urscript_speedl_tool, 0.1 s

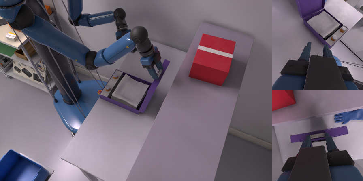R 98 881 668, 40 89 -19, -43 0 -90, 50. L -62 1055 963, 19 61 -77, -97 0 -25, 44. Base. Camera 1195, -1 84 54, 100 1 0

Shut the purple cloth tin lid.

speedl(in_tool([-0.163, 0.005, -0.105, 0.06, 0.58, 0.03]), a=5) # right
rq_move(131) # right
speedl(in_tool([0.000, 0.000, 0.000, 0.00, 0.00, 0.00]), a=5) # left
rq_move(136) # left
set_base([0.000, 0.000, 0.00])
